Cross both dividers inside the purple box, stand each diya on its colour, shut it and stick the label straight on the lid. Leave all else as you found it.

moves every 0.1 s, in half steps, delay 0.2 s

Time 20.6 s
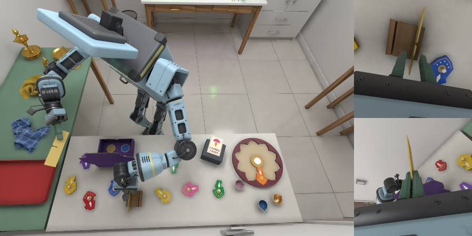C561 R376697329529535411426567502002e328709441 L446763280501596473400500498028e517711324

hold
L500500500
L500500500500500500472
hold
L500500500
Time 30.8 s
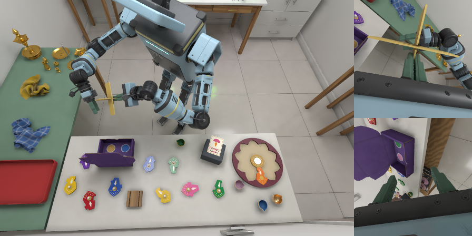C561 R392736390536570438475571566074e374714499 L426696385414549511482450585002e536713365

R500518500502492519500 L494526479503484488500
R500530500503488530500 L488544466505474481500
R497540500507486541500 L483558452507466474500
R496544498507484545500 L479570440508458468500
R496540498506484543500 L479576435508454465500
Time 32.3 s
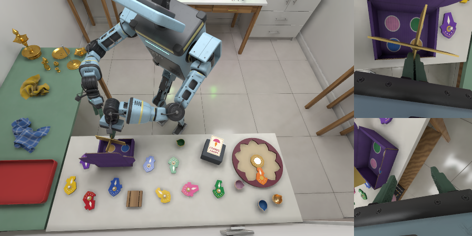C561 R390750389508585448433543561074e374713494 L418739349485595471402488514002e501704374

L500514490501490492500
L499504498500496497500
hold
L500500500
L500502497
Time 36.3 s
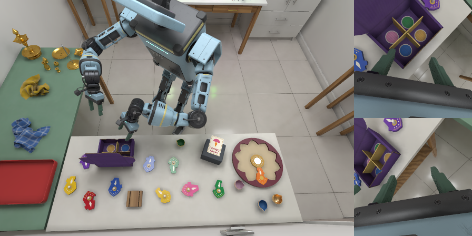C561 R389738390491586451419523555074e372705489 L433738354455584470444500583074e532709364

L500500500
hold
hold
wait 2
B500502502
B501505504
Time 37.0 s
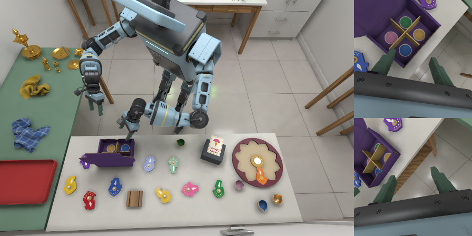C561 R389738390491586451419523555074e372705489 L434737354454584471447500585074e534709364

B501508505
B500510507
B500513509
B500515511
B501518512
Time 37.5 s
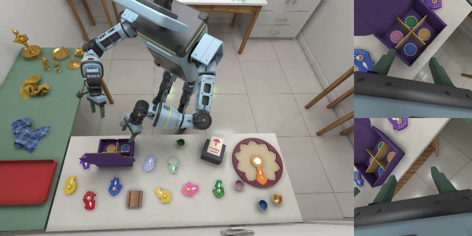C561 R394738385492586450418523553074e374705485 L439737350454584470445500584074e538709362

B501520514
B501522516
B500524517
B500526518
L500500500 B501528520
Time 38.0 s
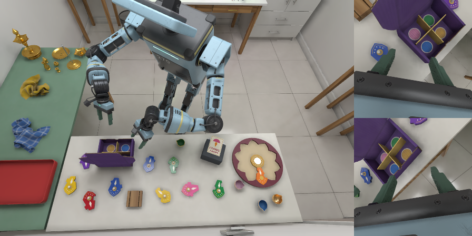C561 R407738373495586450416523549074e382705473 L454737341456584468441500581074e552709358

B501530521
B501532523
B501533524
B501535525
B500536525
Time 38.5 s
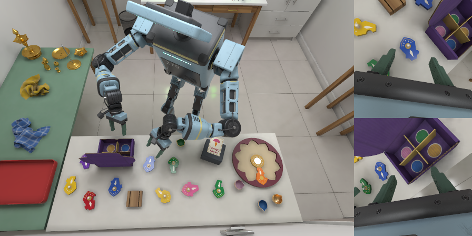C561 R429738356498587450412523542074e396705454 L479737327459584464435500576074e574709352

B500537526
B501538527
B501539528
B501540528
B501540528
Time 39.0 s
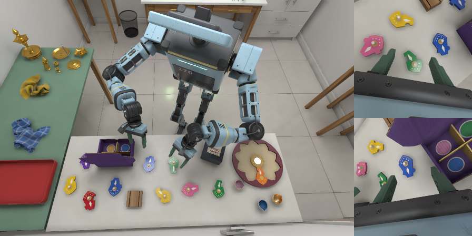C561 R459738337503586450408523533074e416705432 L510737314462584460427500569074e602709348

B501540529
B500540529
B500540528
B501540528
B501540528
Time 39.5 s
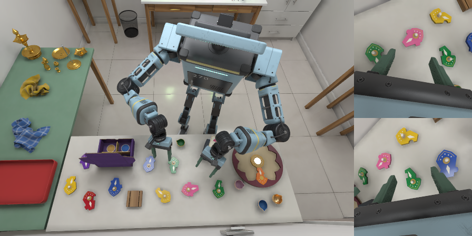C561 R493738320509587451405523523074e440705409 L547737302467584457420500561074e634709346

B501539528
B500538527
B500538527
B501536526
B501536525
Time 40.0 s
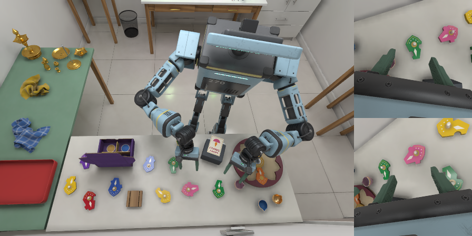C561 R527738307514587452403523513074e465705390 L583737295472584453415500552074e665709348

B501534524
B501533523
B501531522
B500529521
B500527520
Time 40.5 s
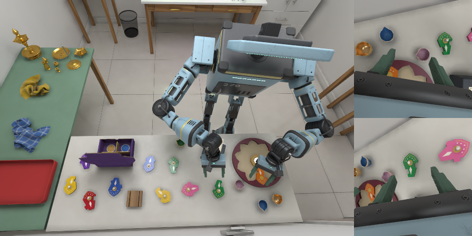C561 R559738298518587453403523504074e490705376 L615737292476584451410500544074e693709352

B501526518
B501524516
B501522515
B500519514
B500516512
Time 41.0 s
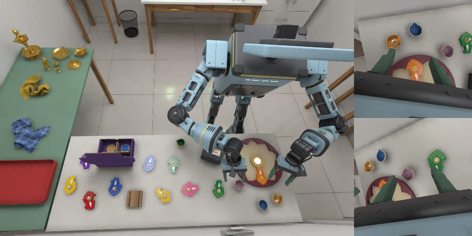C561 R583738294521587455403523497074e509705366 L640737291479584449407500538074e714709357

B500514510
B501512509
B501510507
B500507505
B500504503
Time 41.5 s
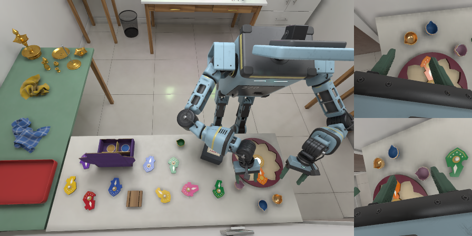C561 R597738292523586456403523493074e521705361 L654737292482584449406500534074e726709361

hold
hold
hold
hold
hold
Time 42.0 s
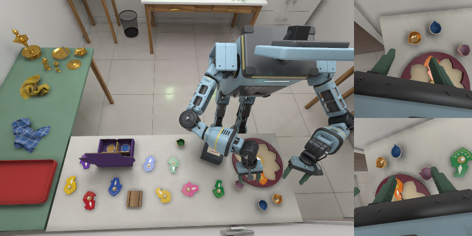C561 R599738292524586456403523493074e524705360 L656737292482584448406500533074e729709362

R514510488498498504500 L516512500
R532522474496494508500 L532526502
R554534458492492514500 L552542502500498500500
R570542444488490518500 L562550502
R576548438488488520500 L556546502500498500500
R574546440488488518500 L540532502
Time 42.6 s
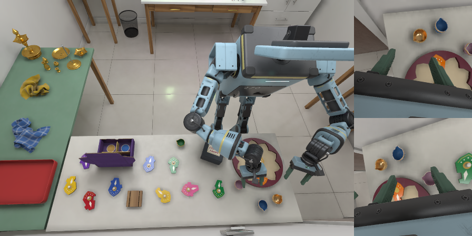C561 R606742287520586454402517488074e532705356 L663742292482584448405500532074e733710365

R558538452490490514500 L522516500
R540526468492492510500
R520512482494496506500
hold
hold
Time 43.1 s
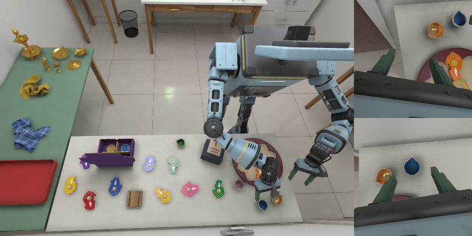C561 R622753273513584448402501478074e554706350 L672750293483584448405500532074e739712371

hold
R502516498
R504532494
R506546490
R506550486
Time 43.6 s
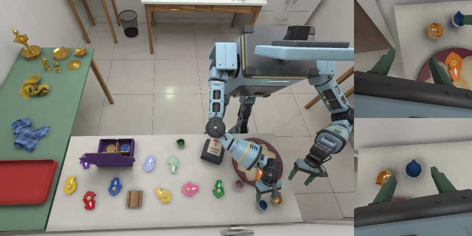C561 R624755272512584447403500478074e556706350 L672750293483584448405500532074e739712371

R506550484
R504542482
R504532484
R504528486
R504516490
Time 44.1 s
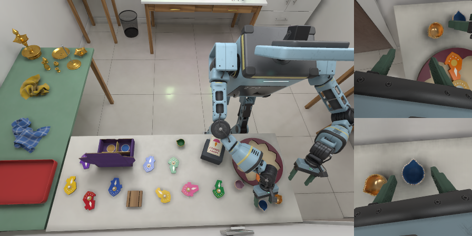C561 R625767268512584447403500478074e563710351 L672750293483584448405500532074e739712371

hold
hold
R498500500500500500466
hold
hold
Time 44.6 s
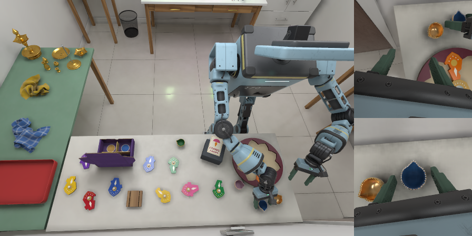C561 R626770266512584447403500478074e567711351 L672750293483584448405500532074e739712371

hold
hold
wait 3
R500482500 L488502494
R498462502 L472504484500498500500
R492442510500498500500 L454508474
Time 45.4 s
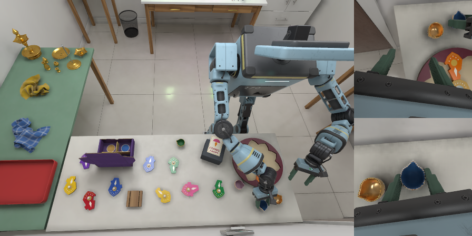C561 R626770266512584447403500477049e567711351 L672750293483584448405500532074e739712371

R478436522500496500500 L444510468
R458432540500494500500 L438510466500498500500
R442438558502490500500 L440508466
R434440566502488500500 L450508472
R434442566500488500500 L466506480
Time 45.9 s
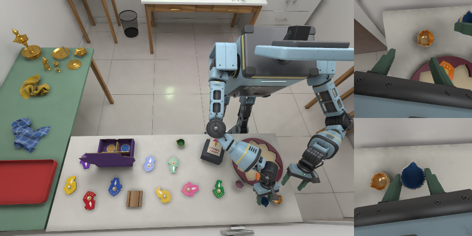C561 R621756271514584447403500475049e554707350 L660752285484584448405500530074e727713364

R438444564500488500500 L484502490
R444452556502490500500
R458462544502492500500
R472474530 L500500500
R486488514500498500500
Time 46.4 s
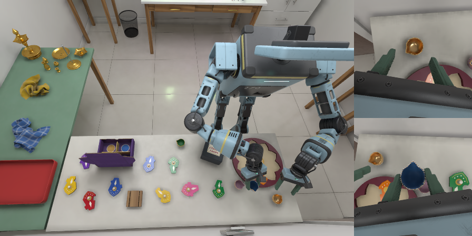C561 R604741288519584449406500465049e528703357 L652753281484584448405500530074e719714360

hold
R500500500
hold
L500502500
L496514494
L492530486
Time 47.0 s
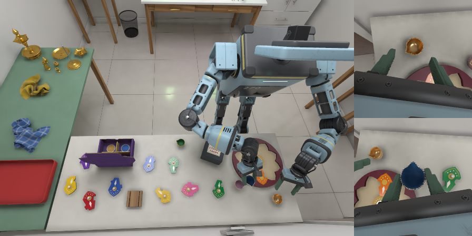C561 R600737292520584449407500463049e523701359 L652753281484584448405500530074e719714360

L488542478
L486548474
L488548474
L492540478
L494534480
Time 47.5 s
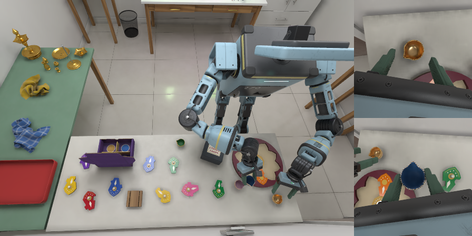C561 R600737292520584449407500463049e523701359 L650762276484584448405500530074e714716359

L494528484
L496516490
hold
L500500500
L500500500500498500466
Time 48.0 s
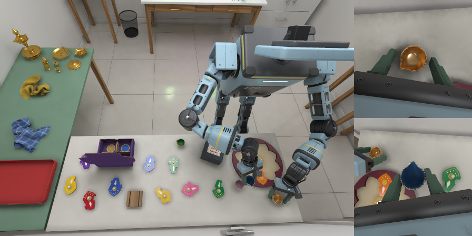C561 R600737292520584449407500463049e523701359 L648770272484584448405500530074e707718358

hold
L500500500500500500500
hold
hold
hold
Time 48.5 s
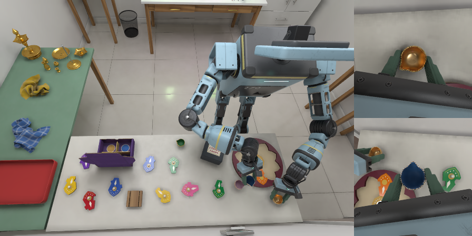C561 R600737292520584449407500463049e523701359 L648770272484584448404500529050e707718358

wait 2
R500500514 L500480500
R500500532 L502458504
R500500550 L512440518
R500502560 L524434536
R500502556 L542432560
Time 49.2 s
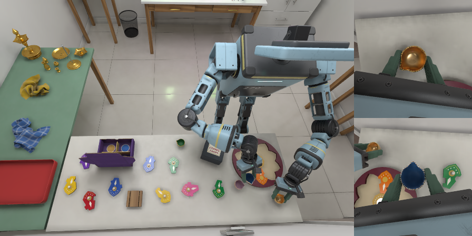C561 R599737296520584449407500463049e521702360 L648764272484584448404500529049e709716357

R500500540 L554440580
R502500522 L562444590
L562446590
L558450586
L550454578
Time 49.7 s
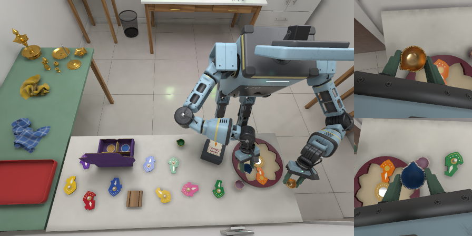C561 R600737307520584449407500463049e517703363 L661747291484583447404500529049e729713364

L538464558
L526476540
L514488520
hold
hold
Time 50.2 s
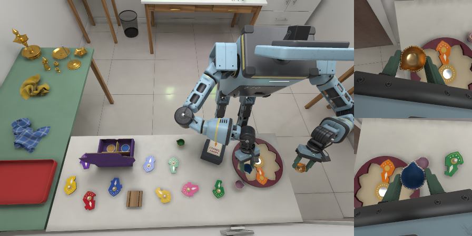C561 R600737307520584449407500463049e517703363 L671737308484584448404500529049e745708374

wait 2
B500499499
B500497499
B500494498
B499492497
B499490496
